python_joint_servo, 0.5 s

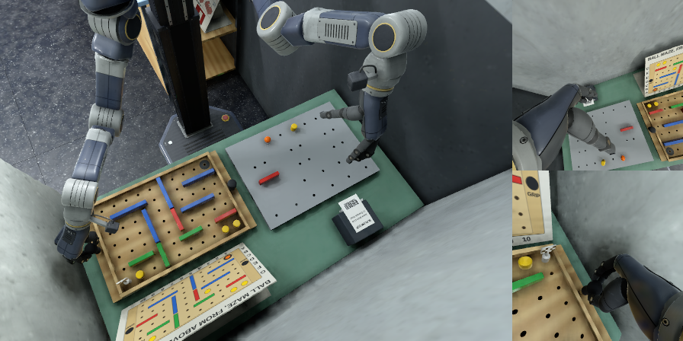R joints 54 40 -29 74 -1 -78 33, 503 -564 107, -1 0 -100, 51 -86 0, 24, tips 15 25 124, 24 64 125, 6 66 125, -10 43 56, -22 42 51. L joints -16 107 45 26 -44 -105 14, 648 95 464, -30 -29 -91, -93 -13 34, 96, tips 15 12 123, 21 -106 124, 4 -106 125, -13 -107 122, -28 -104 102. Torso joints 620. Base. Camera 808 -269 1035, -29 26 -92, 50 86 8
right.servo_j([0.946, 0.698, -0.498, 1.291, -0.026, -1.369, 0.575])
right.gripper.move(0.024)
right.move_thumb(0.015, 0.025, 0.124)
right.move_index(0.024, 0.064, 0.125)
right.move_middle(0.006, 0.066, 0.125)
right.move_ring(-0.010, 0.043, 0.056)
right.move_little(-0.022, 0.042, 0.051)
left.servo_j([-0.280, 1.863, 0.792, 0.456, -0.760, -1.836, 0.236])
left.gripper.move(0.096)
left.move_thumb(0.015, 0.012, 0.123)
left.move_index(0.021, -0.106, 0.124)
left.move_middle(0.004, -0.106, 0.125)
left.move_ring(-0.013, -0.107, 0.122)
left.move_little(-0.028, -0.104, 0.102)
torso.move(0.620)
base.move(0.000, 0.000, 0.000)

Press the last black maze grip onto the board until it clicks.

right.servo_j([0.948, 0.692, -0.494, 1.269, -0.044, -1.344, 0.594])
right.gripper.move(0.009)
right.move_thumb(0.015, 0.041, 0.120)
right.move_index(0.023, 0.057, 0.123)
right.move_middle(0.006, 0.055, 0.121)
right.move_little(-0.021, 0.042, 0.051)
